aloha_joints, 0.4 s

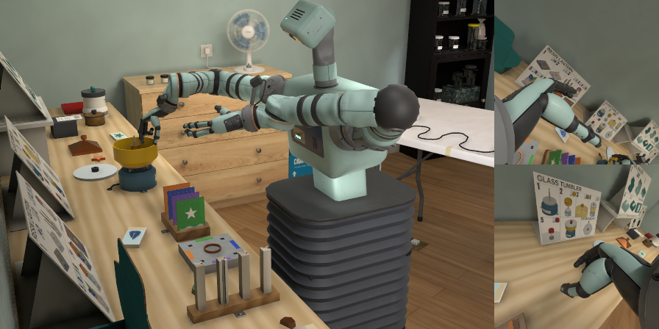R joints 46 84 -26 126 98 -114 150, 468 -344 240, 21 26 -94, 55 -83 -10, 24, tips 13 14 104, 13 65 105, 5 37 63. L joints -63 128 84 137 -163 36 6, 432 83 413, 28 -96 -5, -90 -28 33, 81, tips 13 10 103, 18 -89 104, 3 -89 105. Torso joints 248. Base. Camera 873 1372 783, -37 -86 -34, -92 40 -2
[-1.092, 2.239, 1.460, 2.396, -2.845, 0.635, 0.109, 1.00, 0.013, 0.010, 0.103, 0.018, -0.089, 0.104, 0.003, -0.089, 0.105, 0.795, 1.473, -0.457, 2.202, 1.703, -1.992, 2.616, 0.30, 0.013, 0.014, 0.104, 0.013, 0.065, 0.105, 0.005, 0.037, 0.063, 0.248, 0.000, 0.000, 0.000]

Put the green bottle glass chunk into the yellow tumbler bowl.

[-1.094, 2.238, 1.460, 2.396, -2.848, 0.634, 0.111, 1.00, 0.013, 0.010, 0.103, 0.018, -0.089, 0.104, 0.003, -0.089, 0.105, 0.858, 1.214, -0.598, 2.303, 1.523, -2.061, 2.771, 0.30, 0.013, 0.014, 0.104, 0.013, 0.065, 0.105, 0.005, 0.037, 0.063, 0.248, 0.000, 0.000, 0.000]
